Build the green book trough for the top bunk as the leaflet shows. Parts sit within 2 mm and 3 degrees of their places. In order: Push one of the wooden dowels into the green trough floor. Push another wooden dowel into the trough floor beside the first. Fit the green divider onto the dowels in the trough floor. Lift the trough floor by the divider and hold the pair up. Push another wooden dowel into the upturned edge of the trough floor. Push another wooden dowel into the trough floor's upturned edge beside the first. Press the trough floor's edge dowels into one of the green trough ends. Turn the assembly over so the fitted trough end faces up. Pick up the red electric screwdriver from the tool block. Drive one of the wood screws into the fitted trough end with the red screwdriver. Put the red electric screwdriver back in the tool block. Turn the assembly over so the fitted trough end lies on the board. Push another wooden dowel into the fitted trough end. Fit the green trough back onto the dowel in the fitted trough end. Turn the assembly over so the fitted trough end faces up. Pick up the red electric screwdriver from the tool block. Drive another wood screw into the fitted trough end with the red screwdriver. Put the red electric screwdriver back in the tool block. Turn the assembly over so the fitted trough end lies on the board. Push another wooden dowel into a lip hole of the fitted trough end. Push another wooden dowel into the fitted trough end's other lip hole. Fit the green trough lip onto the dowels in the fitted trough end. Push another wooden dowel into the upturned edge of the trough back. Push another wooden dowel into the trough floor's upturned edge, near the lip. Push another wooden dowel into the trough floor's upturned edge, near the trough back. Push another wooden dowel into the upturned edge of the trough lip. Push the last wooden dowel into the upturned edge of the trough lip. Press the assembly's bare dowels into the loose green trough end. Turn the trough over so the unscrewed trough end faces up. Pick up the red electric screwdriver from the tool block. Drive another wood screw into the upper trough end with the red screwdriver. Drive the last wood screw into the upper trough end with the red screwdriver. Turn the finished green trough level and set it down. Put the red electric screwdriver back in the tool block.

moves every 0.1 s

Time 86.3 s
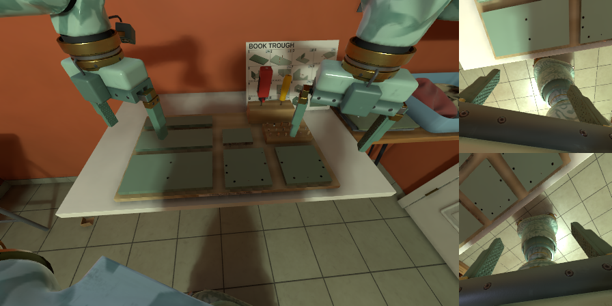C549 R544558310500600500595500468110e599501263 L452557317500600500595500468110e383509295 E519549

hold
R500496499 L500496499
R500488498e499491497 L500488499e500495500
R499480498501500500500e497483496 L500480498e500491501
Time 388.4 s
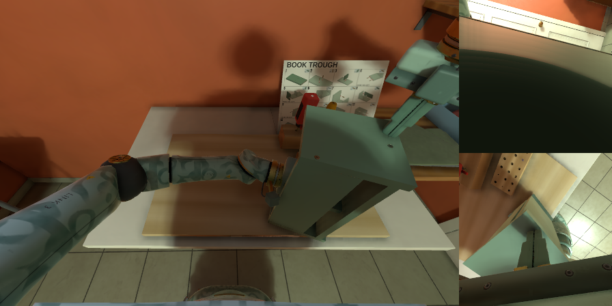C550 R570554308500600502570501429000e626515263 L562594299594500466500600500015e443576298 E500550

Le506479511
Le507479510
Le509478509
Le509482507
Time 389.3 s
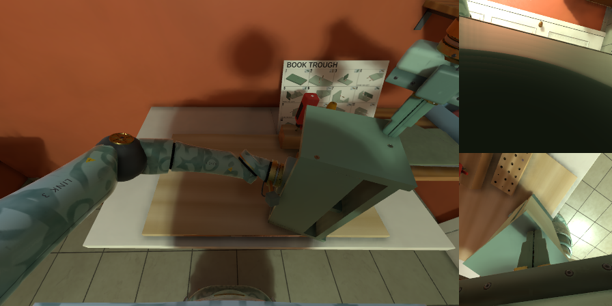C550 R570553308500600502570501429000e626515263 L561594299594500465500600500015e445565303 E500550

R500472502500501500540
R499474516500505500540
R498487531500510500540
R498501541500514500520
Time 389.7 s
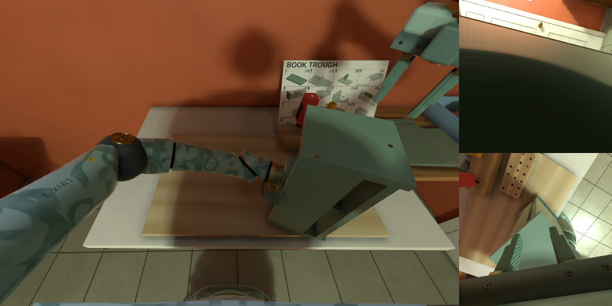C550 R570545317500600501563501422059e622510267 L562594299594500465500600500015e446565303 E500550

R498510545501516500500
R498516546501517500500
R497518546501517501500 L501498499
R497519546500516501500 L501495499
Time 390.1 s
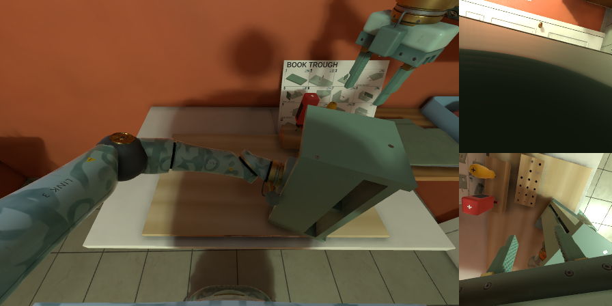C550 R569552336500600501542501409060e614510278 L562594299594500465500600500015e446565303 E500550

R497521545500516500500 L499490499499500500500
R496522544501516500500 L493479503493500499500
R494522543501515501500 L485470506487499499500
R493523542501514501500 L483473507483499500500
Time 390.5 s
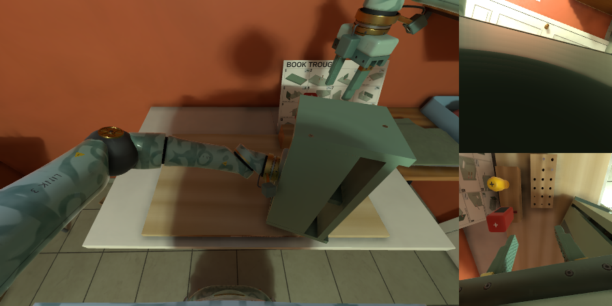C550 R568562355500600500520500402060e603514290 L558586300594496466499599486015e441562304 E500550

R494524542501514500500 L487480506482499501500
R495525542500514500500 L492486505482498502500
R495525540500512500500 L494488504482498503500e492495502
R495521530501509500500 L494490503482498503500e493496501
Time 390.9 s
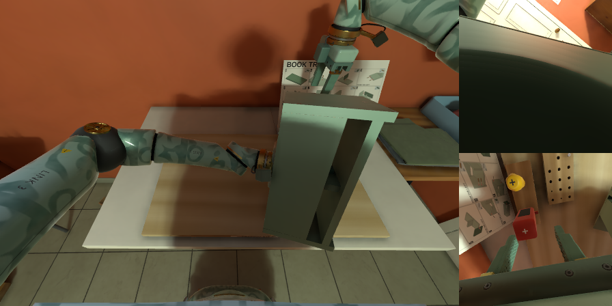C550 R566572372500600499502499400060e585521301 L554582303595491471496591458015e436560305 E500550

R496515517501505500500 L494491502483498502500e493498501
R498507507 L495492501483498502500e493499500
R500502502501501500500 L496493501483498502500e494500500
R500499500 L497493502483498502500e494500500
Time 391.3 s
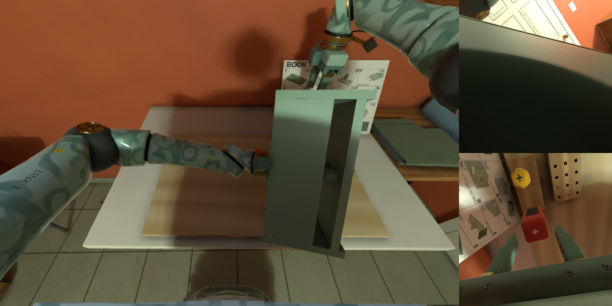C550 R565575376499600499498499400060e578524304 L552579304597487477495576435015e433560305 E500550

L497494502482498502500e494501499
L497494501482498502500e494501499
L497494501482498502500e494501499
L497495501482499502500e495503499
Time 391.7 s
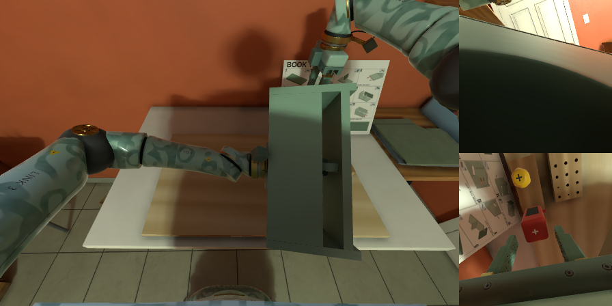C550 R565575376500600499498499400060e578524304 L551578306598485485495554416015e431561304 E500550

L497494502482499501500e495503499
L497495501483498501500e495503498
L497496500483498501500e495504498
L497495500482498500500e495505498
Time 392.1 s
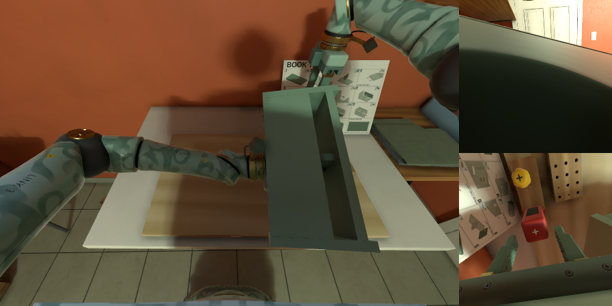C550 R565575376500600500498500400060e578524304 L550578306598484491496532405015e428563303 E500550

L498496501482498500500e495506497
L498496501482498500500e495506497
L498497500482498500500e495507496
L498497500482498500500
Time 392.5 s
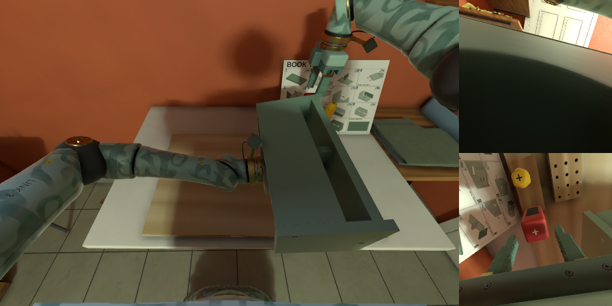C550 R565575376500600499498499400060e578524304 L549577308598482500500499400015e426566302 E500550

L497496501482498499500
L497497500482498499500
L498497500482498499500
L498498500482498498500
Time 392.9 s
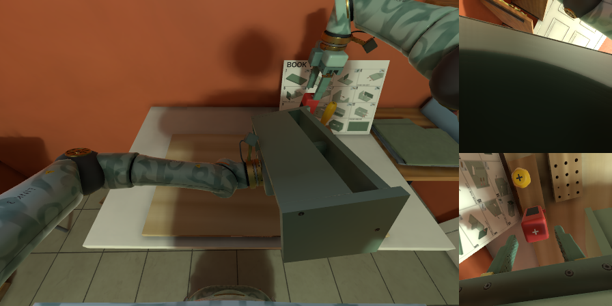C550 R565576376500600499498499400060e578524304 L548577308598483508503471404015e424572299 E500550

L497498499482498498500e496511494
L497499499482498498500
L498498499482498498500
L498499500482498497500
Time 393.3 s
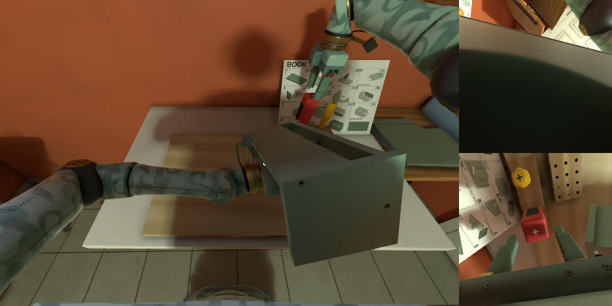C550 R565575376500600499498499400060e578524304 L547578309597483517505445417015e422577296 E500550

L498500499482498497500
L497501499482497497500
L497501499482497498500
L498501498482497497500
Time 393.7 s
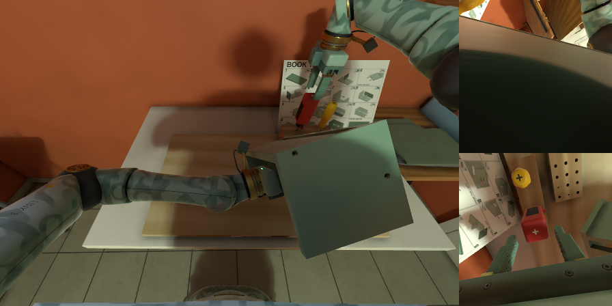C550 R565575376500600499498499400060e578524304 L546579309596486526505423437015e422579294 E500550

L498501498483497497500
L498503497483496497500
L497504498483496497500
L497506496483496496500
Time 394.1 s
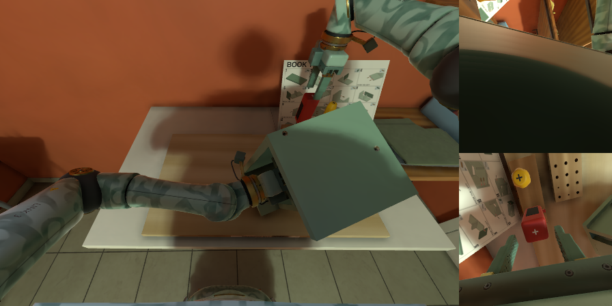C550 R565575376500600499498499400060e578524304 L545582308593489535504408460015e422580293 E500550

L497508495483495496500
L497510494483494497500
L497512493482494497500
L497515492483494497500
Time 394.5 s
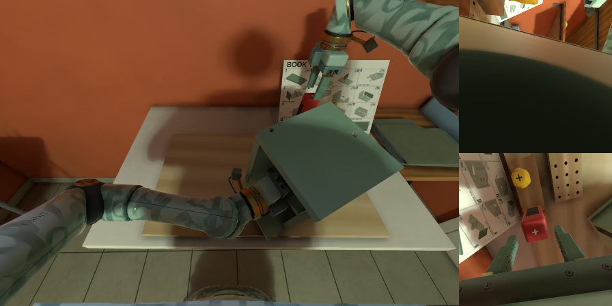C550 R565575376500600499498499400060e578524304 L543588306589495546502401487015e423586290 E500550

L497516491485495497500
L498514494491497499500
L500509497497499500500
L500505499
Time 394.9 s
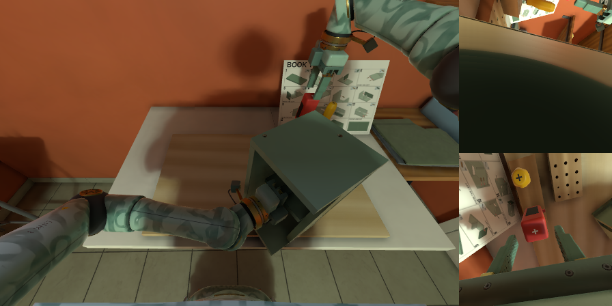C550 R565575376500600500498500400060e578524305 L543593305587499550500400499015e424590286 E500550

hold
hold
R500513500
R501528500
R501538500
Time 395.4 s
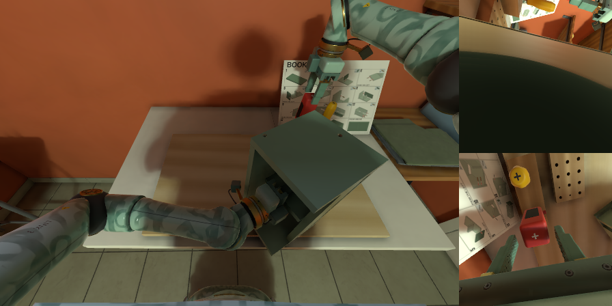C550 R565581376500600499498499400060e579527305 L543593305587500550500400499015e424590286 E500550

R501539500
R500533500
R500523499
R500511499
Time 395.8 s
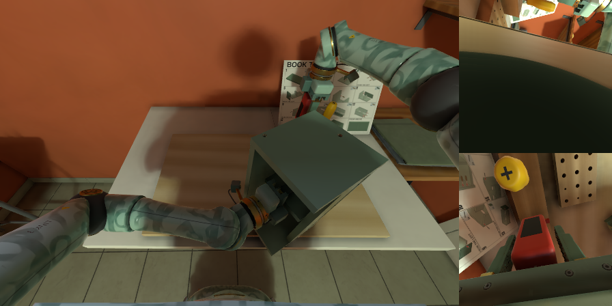C550 R565596376500600499498499400060e580535305 L543593305587500550500400499015e424590286 E500550

hold
hold
R500499499500499500460
R500499499500499500460
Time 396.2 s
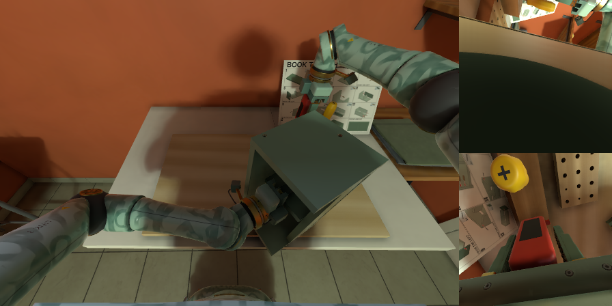C550 R565597376500600499499499400043e580536305 L543593305587500550500400499015e424590286 E500550

R500499499500500500460
R500499499501500500490
R500495499500500500490
R500477500500500500490
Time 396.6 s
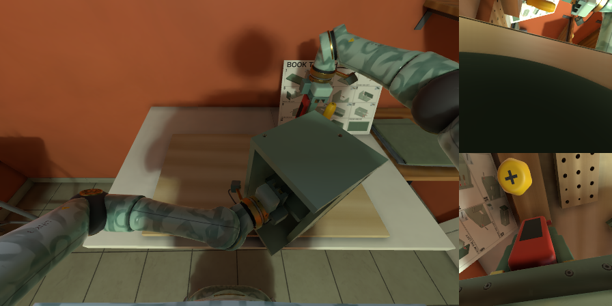C550 R565596375500600500499500400042e581535305 L543593305587500550500400499015e423590286 E500550

R500456500
R500444499
R502446497
R511461486
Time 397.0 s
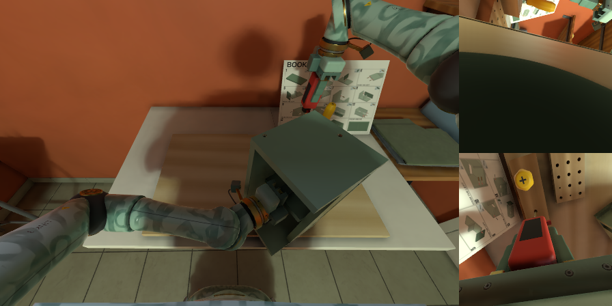C550 R566577376500600500499500400042e579525304 L543593305587500550500400499015e424590286 E500550

R521477473
R528491464500500500500
R531500460
R532505459
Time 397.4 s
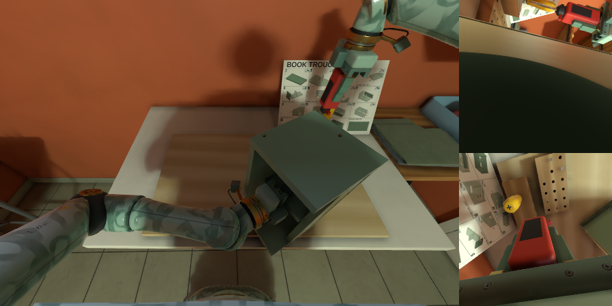C550 R576572362500600501499501400042e600520294 L543593305587500550500400499015e423590286 E500550

R532506459
R532508460
R532511461
R531516463
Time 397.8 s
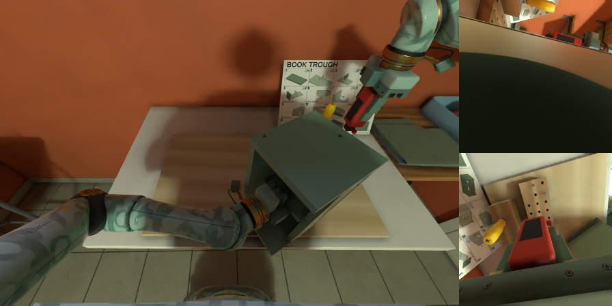C550 R590575346500600501499501400042e618523279 L543593305587500549500400499015e423590286 E500550

R528519467
R517518479
R506514492
R500508499
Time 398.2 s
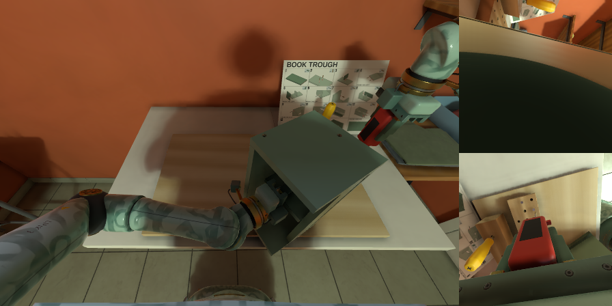C550 R597583337500600500499500400042e625528270 L543593305587500549500400499015e423590286 E500550

R500502500
hold
hold
R502504502
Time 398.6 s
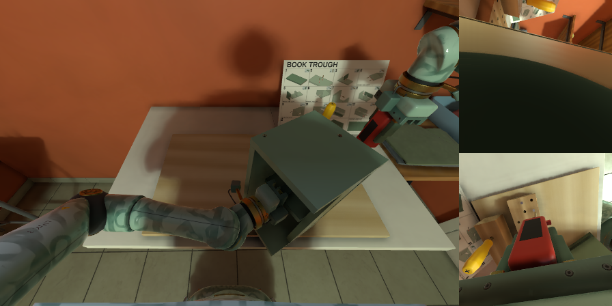C550 R597584337500600500499500400042e625528270 L543593305587500550500400499015e423590286 E500550

R503509504
R502509503
R500506501
R499505499
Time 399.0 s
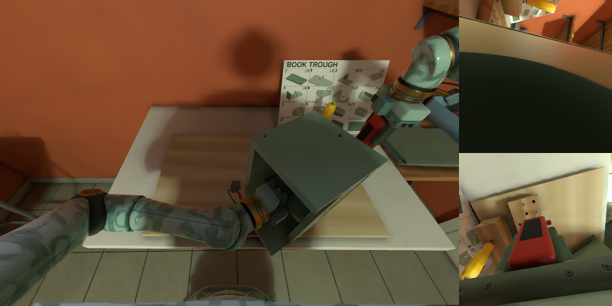C550 R598588338500600500499500400042e624529271 L543593305587500550500400499015e423590286 E500550

R500505498
hold
R501505499
hold
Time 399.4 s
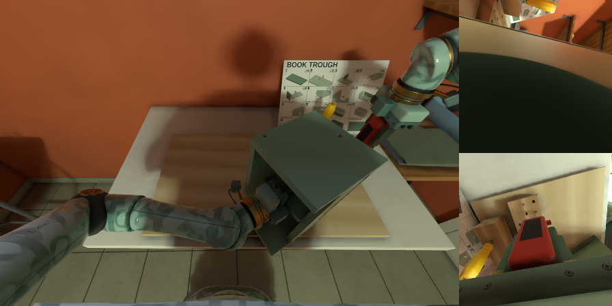C550 R598589338500600500499500400042e625530271 L543593305587500550500400499015e424590286 E500550

hold
hold
R501501499
R501494499
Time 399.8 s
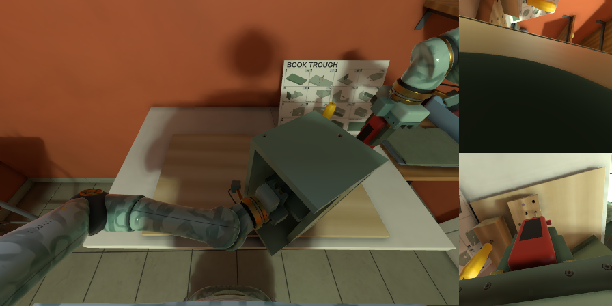C550 R598588338500600500499500400042e625530271 L543593305587500550500400499015e424590286 E500550

R500483499
R500464499
R498451497
R492450487
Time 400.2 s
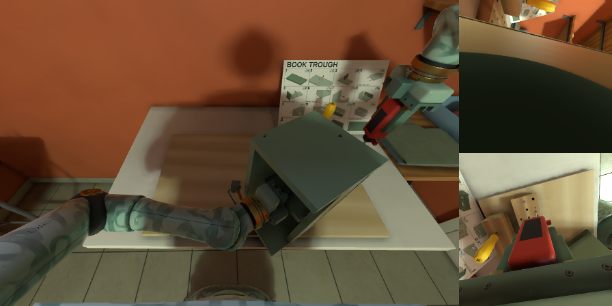C550 R598573337500600500499500400042e624525270 L543593305587500550500400499015e424590286 E500550

R486455475500500499500
R480460467
R476462464500500499500
R474463464
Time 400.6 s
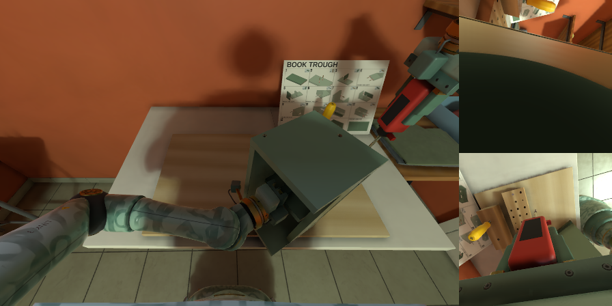C550 R589557324501600501499501400042e626519265 L543593305587500550500400499015e424590286 E500550

R472463466
R471461470
R471458474
R472455478
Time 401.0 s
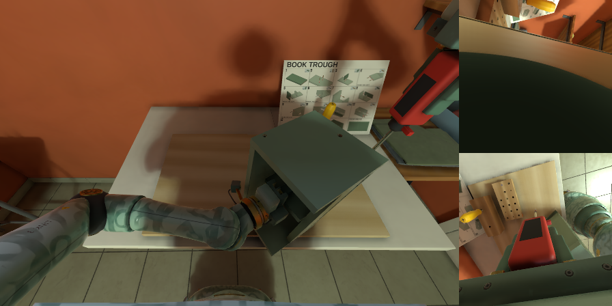C550 R577540313501600501499501400042e624511264 L543593305587500550500400499015e424590286 E500550

R473453482
R473451487
R473450491
R472451494
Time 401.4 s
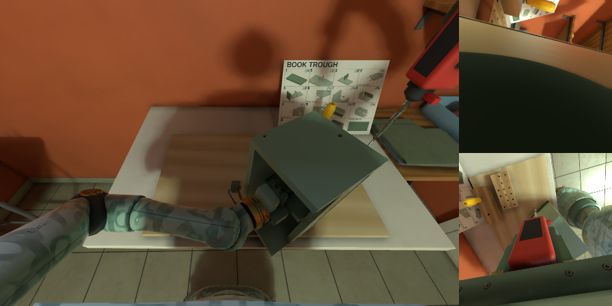C550 R565519308501600500499500400042e616498266 L543593305587500550500400499015e424590286 E500550

R470454495
R463461495
R459471494
R469487495
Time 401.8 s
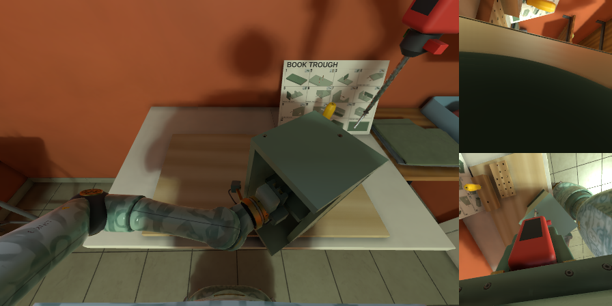C550 R550505306501600500499500400042e602485269 L543593305587500550500400499015e424590286 E500550

R484500497500500500500
R496504499
hold
hold
hold
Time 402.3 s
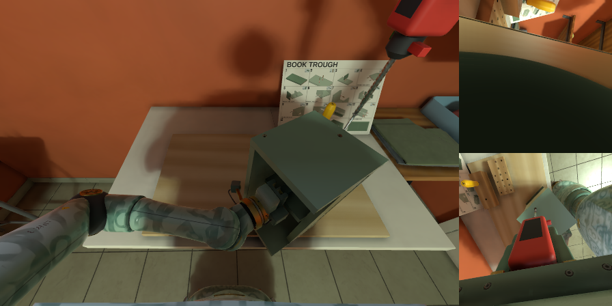C550 R547506306501600500499500400042e600485271 L543593305587500550500400499015e424590286 E500550

R500499499
hold
R500500499
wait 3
R500502500
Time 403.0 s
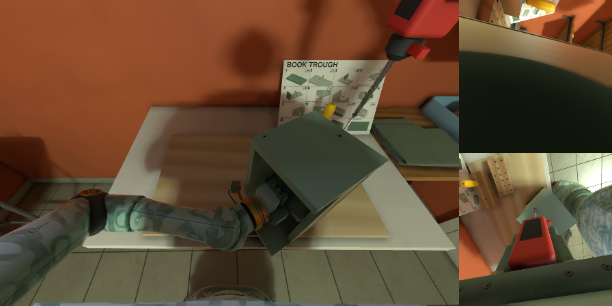C550 R547506306501600500499500400042e600485271 L543593305587500550500400499015e424590286 E500550

R500506500
R500509500
R500510500
R500516499
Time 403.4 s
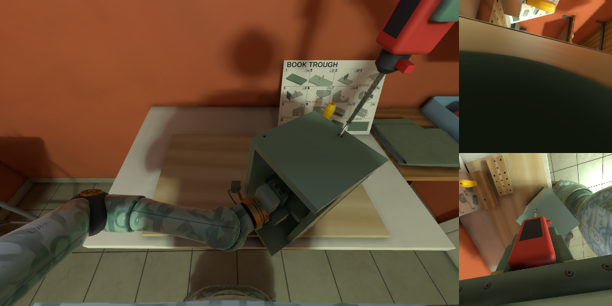C550 R547510306501600500499500400042e602488273 L543593305587500550500400499015e424590286 E500550

R500520499
R500514499
R500509500
hold
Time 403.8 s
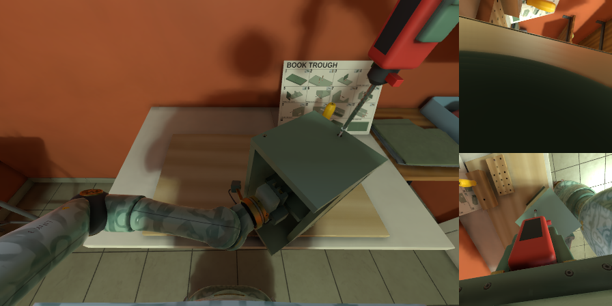C550 R547514306501600502499502400042e604490275 L543593305587500550500400499015e424590286 E500550

R501510501
hold
R501510501
R501510501
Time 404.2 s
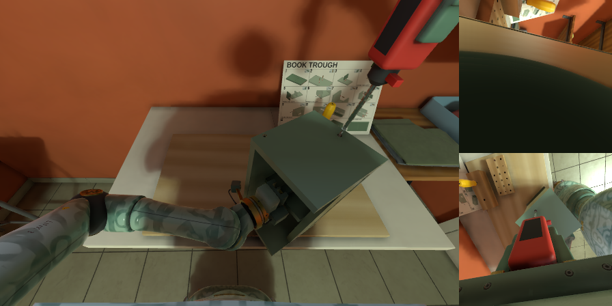C550 R547514306501600502499502400042e604490274 L543593305587500550500400499015e424590286 E500550

R501510501
R501511501
hold
hold
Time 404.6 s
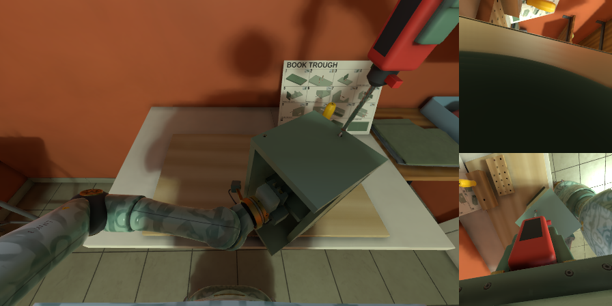C550 R547515306501600502499502400042e604491275 L543593305587500550500400499015e424590286 E500550

hold
R501511501
hold
hold
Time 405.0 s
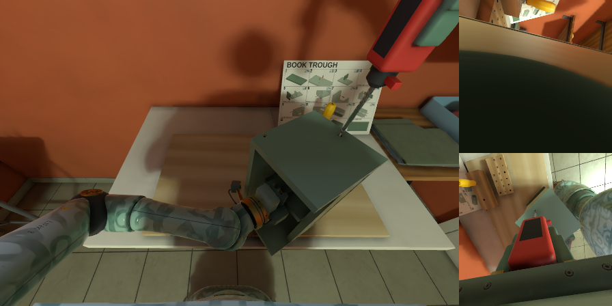C550 R547515306501600502499502400042e604491275 L543593305587500550500400499015e424590286 E500550

R500511501
hold
hold
R501511501
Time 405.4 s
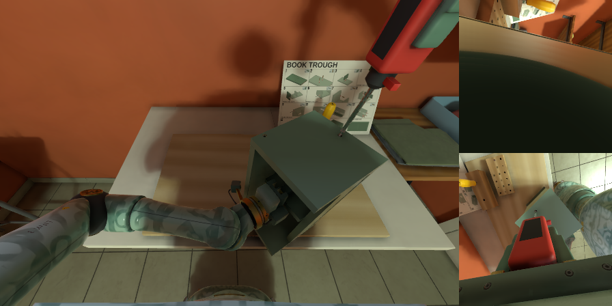C550 R547515306502600502500502400042e604491275 L543593305587500550500400499015e424590286 E500550

hold
hold
hold
R501510501
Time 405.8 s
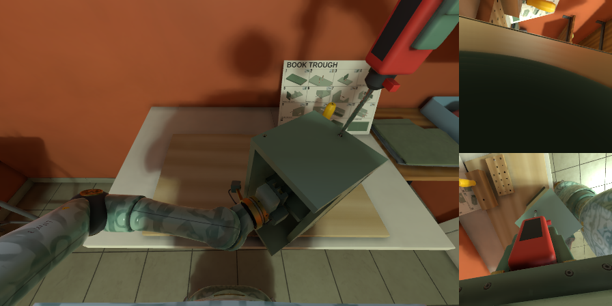C550 R547516306501600502500502400042e604491275 L543593305587500550500400499015e424590286 E500550

R501510501
R501510501
R500510501
R500510501
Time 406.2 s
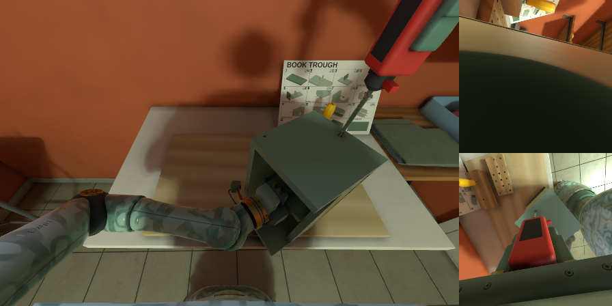C550 R547516306502600502500502400042e604492275 L543593305587500550500400499015e424590286 E500550

hold
R501510501
R501510501
R501510501
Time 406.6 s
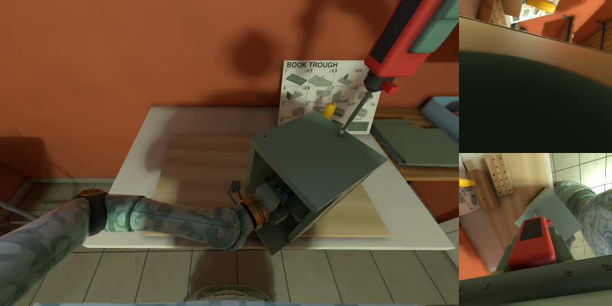C550 R547517306501600502500502400042e604492275 L543593305587500550500400499015e424590286 E500550

hold
R500510501
R500510501
R501510501
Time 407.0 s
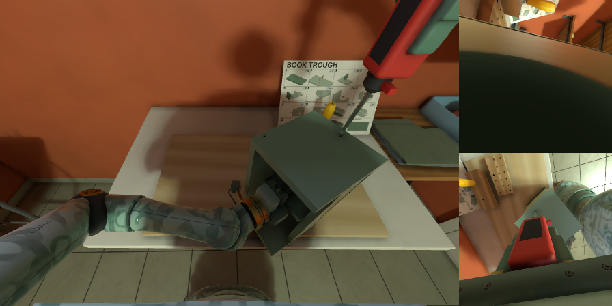C550 R547517306502600502500502400042e604492275 L543593305587500550500400499015e424590286 E500550

R501510501
hold
R500510501
hold
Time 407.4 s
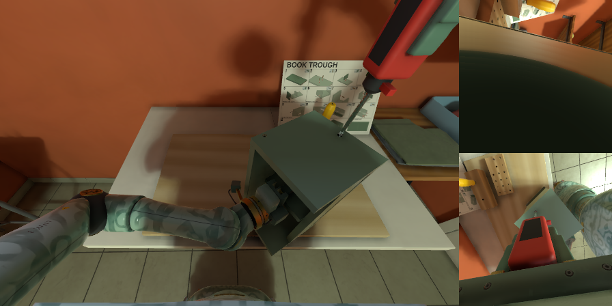C550 R547517306502600502500502400042e605492275 L543593305587500550500400499015e424590286 E500550

R501510501
R501510501
hold
hold
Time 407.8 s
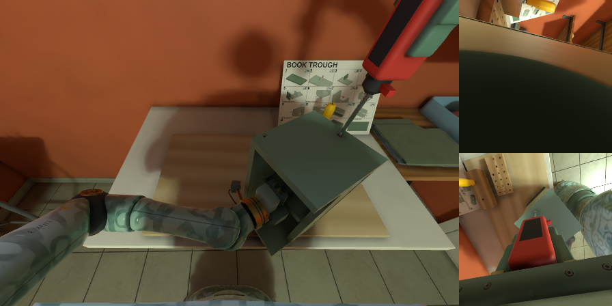C550 R547518306501600502500502400042e605493275 L543593305587500550500400499015e424590286 E500550

R501510501
hold
hold
hold
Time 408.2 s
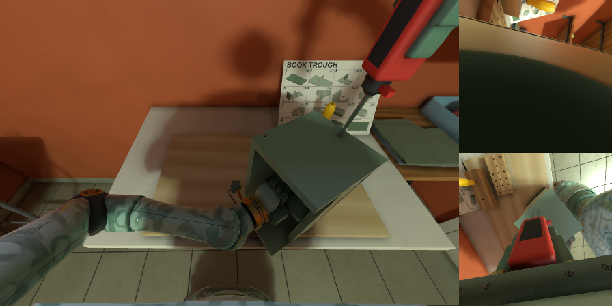C550 R547518306501600502500502400042e605493275 L543593305587500550500400499015e424590286 E500550

R501510501
hold
hold
hold
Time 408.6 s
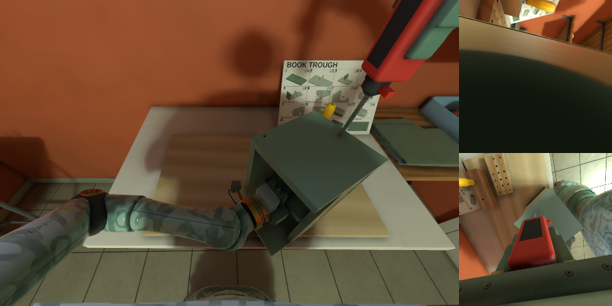C550 R547518306501600502500502400042e605493276 L543593305587500550500400499015e424590286 E500550

hold
hold
R500510501
hold
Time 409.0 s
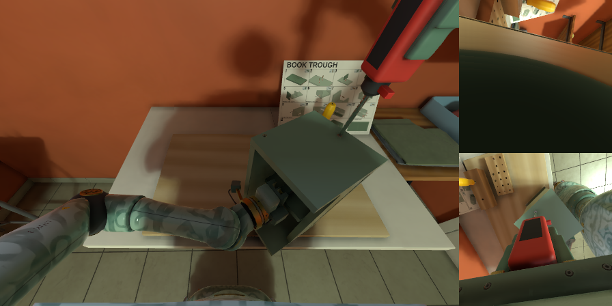C550 R547518306502600502501502400042e605493276 L543593305587500550500400499015e424590286 E500550

hold
hold
hold
hold
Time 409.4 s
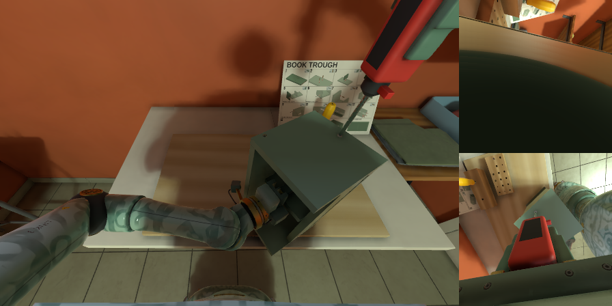C550 R547518306502600502501502400042e605493276 L543593305587500550500400499015e424590286 E500550

hold
hold
hold
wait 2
R501497500499501500500
